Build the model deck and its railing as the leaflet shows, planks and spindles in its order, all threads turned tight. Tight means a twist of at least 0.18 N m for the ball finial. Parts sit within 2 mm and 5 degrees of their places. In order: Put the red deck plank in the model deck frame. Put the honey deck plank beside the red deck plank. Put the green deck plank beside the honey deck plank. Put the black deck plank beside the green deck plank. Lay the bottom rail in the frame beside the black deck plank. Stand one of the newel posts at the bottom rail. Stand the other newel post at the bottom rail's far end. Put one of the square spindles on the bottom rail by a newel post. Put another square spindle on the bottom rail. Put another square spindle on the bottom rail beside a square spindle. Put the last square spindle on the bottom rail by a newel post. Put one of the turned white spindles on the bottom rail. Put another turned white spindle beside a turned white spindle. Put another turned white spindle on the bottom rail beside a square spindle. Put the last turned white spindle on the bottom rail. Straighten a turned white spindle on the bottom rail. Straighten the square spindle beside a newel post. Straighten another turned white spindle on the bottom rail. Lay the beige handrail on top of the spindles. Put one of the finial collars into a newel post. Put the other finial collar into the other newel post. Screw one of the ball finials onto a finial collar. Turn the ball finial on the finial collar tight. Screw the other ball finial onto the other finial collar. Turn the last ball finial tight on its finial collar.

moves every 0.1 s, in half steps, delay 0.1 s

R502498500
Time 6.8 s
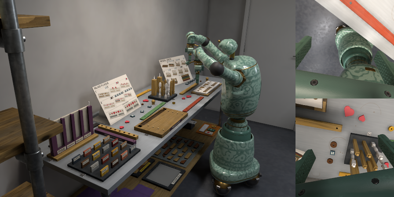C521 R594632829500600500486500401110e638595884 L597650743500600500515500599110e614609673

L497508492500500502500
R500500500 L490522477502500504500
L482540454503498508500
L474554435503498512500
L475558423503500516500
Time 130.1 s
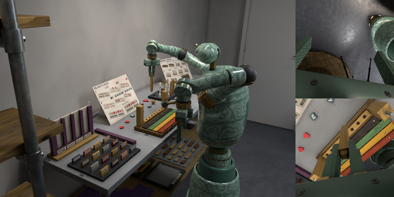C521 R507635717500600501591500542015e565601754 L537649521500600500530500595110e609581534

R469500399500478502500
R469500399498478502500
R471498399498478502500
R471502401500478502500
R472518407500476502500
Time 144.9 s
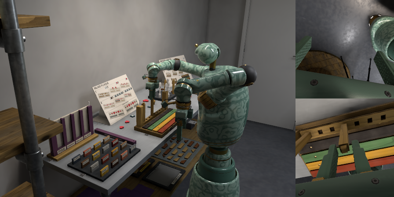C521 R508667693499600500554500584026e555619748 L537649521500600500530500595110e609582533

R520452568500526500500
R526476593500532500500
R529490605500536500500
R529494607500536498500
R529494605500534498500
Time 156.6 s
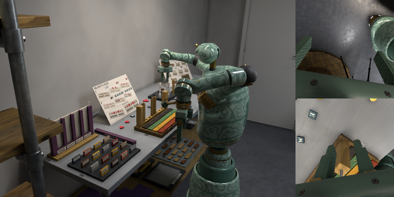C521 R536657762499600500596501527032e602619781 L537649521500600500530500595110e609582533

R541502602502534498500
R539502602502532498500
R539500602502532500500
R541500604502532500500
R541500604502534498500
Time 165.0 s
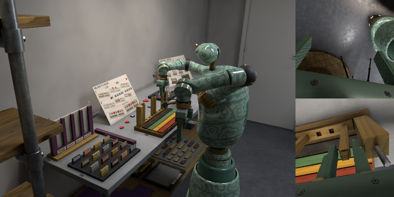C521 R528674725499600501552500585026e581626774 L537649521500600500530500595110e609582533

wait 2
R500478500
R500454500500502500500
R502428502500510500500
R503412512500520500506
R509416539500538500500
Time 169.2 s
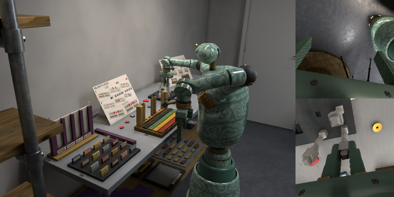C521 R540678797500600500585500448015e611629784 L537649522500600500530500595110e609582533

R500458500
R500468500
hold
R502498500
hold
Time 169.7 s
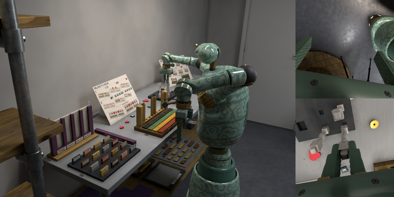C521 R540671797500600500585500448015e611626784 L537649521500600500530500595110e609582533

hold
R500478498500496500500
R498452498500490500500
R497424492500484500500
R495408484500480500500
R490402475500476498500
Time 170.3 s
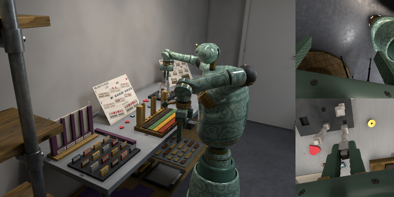C521 R540661796500600500589500454015e609622783 L537649522500600500530500595110e609582533

R487402465500472498500
R482410452500470500500
R477416442500470500500e472440479
R474426431500472500500e470442477
R471436421500472500500e468450475
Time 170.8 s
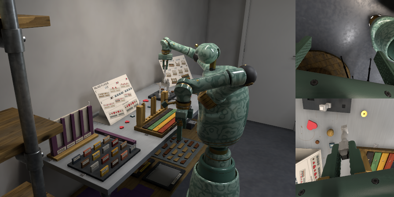C521 R536636785500600500598500479015e603608779 L537649521500600500530500595110e609582533

R468448413500470500500
R466458411498472500500
R464466406498474500500e461462468
R465476402500474500500e459470468
R465482402500476502500
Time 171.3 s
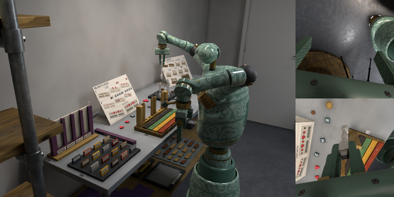C521 R527622761500600501600500505015e593596771 L537649522500600500530500595110e609582533

R463490402498478500500
R463494402498478500500
R463498400500478502500
R463502400500478502500
R465506402498478500500
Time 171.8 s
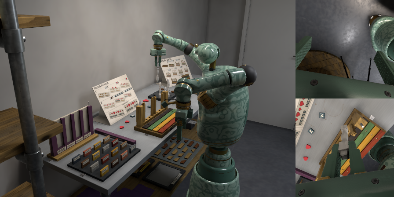C521 R518619734500600501596500527015e579592761 L537649521500600500530500595110e609582533

R463512402498476500500
R463518402500476502500
R465524402500476502500
R464530406498474502500
R466542411498472500500
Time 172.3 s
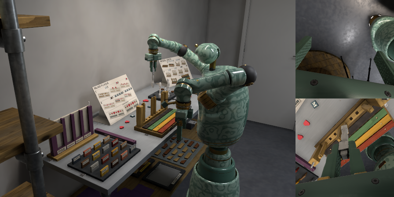C521 R509623706500600501588499548015e564592746 L537649521500600500530500595110e609582533

R467552415500470500500
R471562421500470502500
R474574431498470502500
R479586444498470502500e464562475 Le500498500
R482592458498472502500
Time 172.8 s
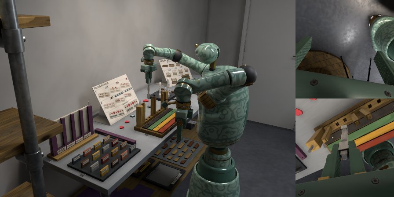C521 R501639684500600501571499571015e552601731 L537649521500600500530500595110e609582533

R489596471500474502500
R494596481500478500500
R499576492500486500500
R500550500500492500500
R500526502
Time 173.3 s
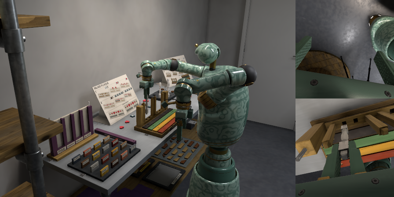C521 R498663676500600501554499584015e546616729 L537649521500600500530500595110e609582533

hold
hold
R502498500
R502500500
R502512500
R502524500498500500500
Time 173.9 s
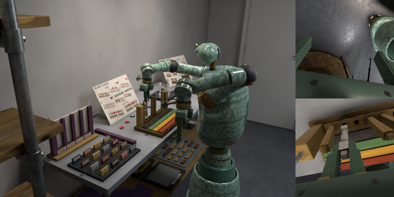C521 R498667676500600501553499585015e546618729 L537649521500600500530500595110e609582533

R500524500
R500520500
R502518500
R502516500
R500512500
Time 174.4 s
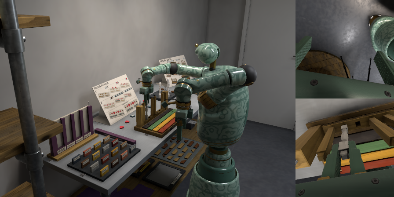C521 R498673676500600500553500585015e546622730 L537649521500600500530500595110e609582533

hold
hold
R502500500500500500511
hold
hold
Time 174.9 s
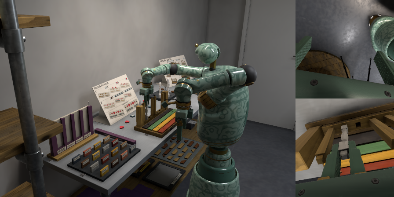C521 R498674676500600500553500585020e546623730 L537649521500600500530500595110e609582533

R500500500
hold
hold
hold
hold
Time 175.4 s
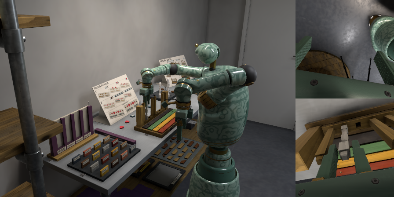C521 R498674676500600500553500585026e546623730 L537649521500600500530500595110e609582533

R500478500
R502454502
R505436516500506502500
R509430535500516500506
R516450564500526500500
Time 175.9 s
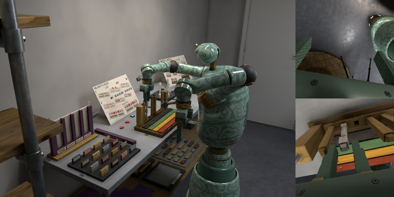C521 R498666678499600500554500584026e547618731 L537649521500600500530500595110e609582533

R524474589500534500500
R527488601500536500500
R527492605500534500500e544510574
R527494603500534498500e550510571
R527498603500534498500
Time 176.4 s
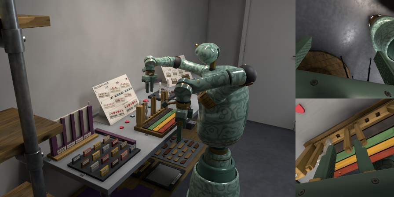C521 R504658701499600500576501565032e556615749 L537649521500600500530500595110e609582533

R527498603500534498500
R527498605500534500500
R527498603502534500500
R527498601502534498500
R527498601500532498500
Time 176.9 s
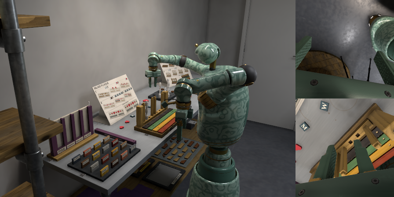C521 R510657729499600500593501537032e571616766 L537649521500600500530500595110e609582533

R527500601500532500500
R527500603502534500500
R527502603502534498500
R527502601500532498500
R525502601500532500500
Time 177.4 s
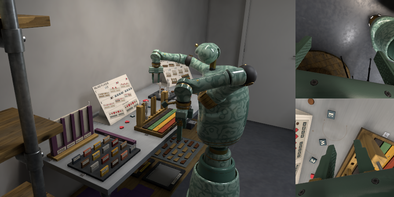C521 R517658758500600500600500505032e585617775 L537649521500600500530500595110e609582533

R527504603502534500500
R527506601502536500500
R527506601502536500500
R525510601502536500500
R526518597502536500500
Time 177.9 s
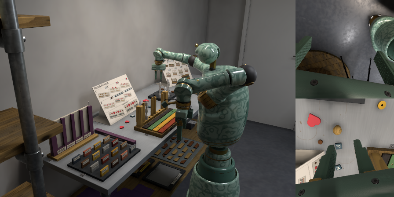C521 R523659786500600500596500473032e594619779 L537649521500600500530500595110e609582533

R524526589502536500500
R515530560502526500500
R506532527502514500500
R501520508502506500500
hold
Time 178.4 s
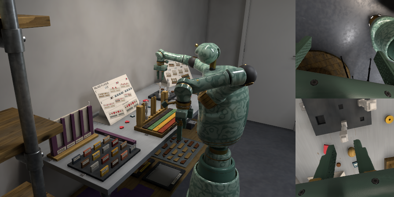C521 R528666805500600500586500448032e595622780 L537649522500600500530500595110e609582533

hold
R498512498
R498528498
R500542498
R500548500
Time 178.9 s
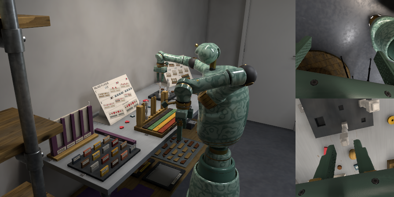C521 R527670805500600500585500448032e595624780 L537649521500600500530500595110e609582533

R500542500
R500528498
R502512498
R502502500
hold
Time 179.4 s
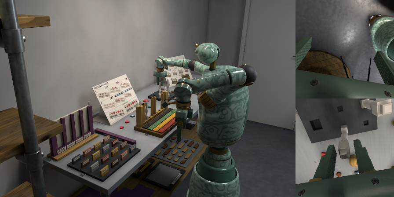C521 R527679805500600500585500448032e596628780 L537649521500600500530500595110e609582533

R500500500500500500477
hold
hold
hold
R500496500
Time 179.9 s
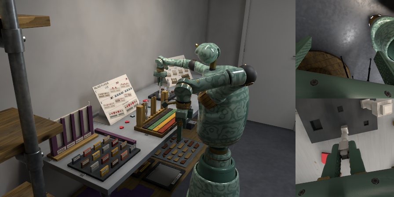C521 R527679805500600500585500448015e596628780 L537649521500600500530500595110e609582533

R500482500500500500493
R500466500
R500458500
R502462500
R502476500
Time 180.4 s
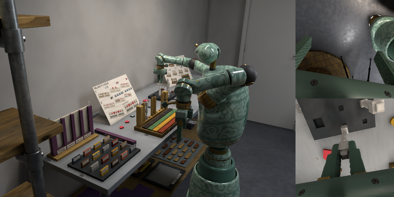C521 R527672805500600500585500448015e595626780 L537649521500600500530500595110e609582533

R500492500
hold
hold
R500490478500502500500
R498478456498504500500
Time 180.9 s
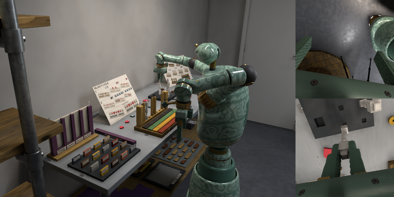C521 R527671804500600500585500447015e595624780 L537649521500600500530500595110e609582533

R496466429498506500500
R496460409498508500500
R495458401496508500500
R491456399496506500500
R487458396496502500500
